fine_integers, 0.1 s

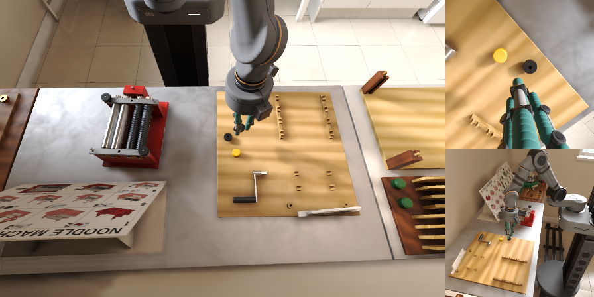R 474 236 86, 1 1 -100, -3 -100 -1, 24. Base. Camera 764 162 632, -37 3 -93, 3 100 2
47446,23627,8635,-31346,521,-118,2422,0,0,0

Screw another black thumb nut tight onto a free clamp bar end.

48110,19847,10190,-31293,-2957,-35,2002,-1,-1,0
